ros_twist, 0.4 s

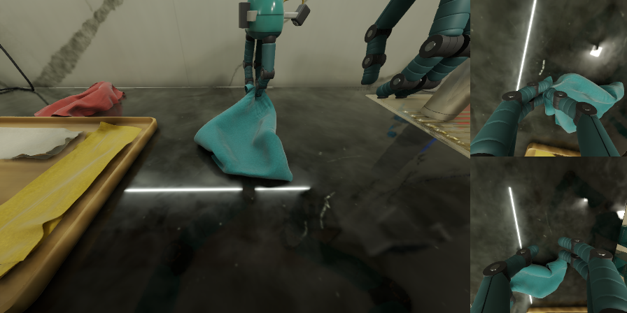R 409 -193 992, 1 -1 -100, -100 0 -1, 30, tips 0 -24 145, 12 23 146, -12 23 146. L 541 -50 935, 0 -1 -100, -97 -25 1, 0, tips 0 4 145, 12 -6 148, -12 -11 146. Base. Head 0 42. Camera 192 0 1052, 74 0 -67, 0 -100 0

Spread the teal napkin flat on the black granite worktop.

right_twist: {linear: {x: 0.000, y: 0.000, z: 0.000}, angular: {x: 0.00, y: 0.00, z: 0.00}}
right_gripper: {position: 0.030}
right_thumb: {thumb_x: 0.000, thumb_y: 0.000, thumb_z: 0.000}
right_index: {index_x: 0.000, index_y: 0.000, index_z: 0.000}
right_middle: {middle_x: 0.000, middle_y: 0.000, middle_z: 0.000}
left_twist: {linear: {x: 0.005, y: -0.005, z: -0.007}, angular: {x: 0.00, y: 0.00, z: 0.00}}
left_gripper: {position: 0.000}
left_thumb: {thumb_x: 0.000, thumb_y: 0.000, thumb_z: 0.000}
left_index: {index_x: 0.000, index_y: 0.000, index_z: 0.000}
left_middle: {middle_x: 0.000, middle_y: 0.000, middle_z: 0.000}
cmd_vel: {linear: {x: 0.000, y: 0.000}, angular: {z: 0.000}}
head: {pan: 0.00, tilt: 0.00}
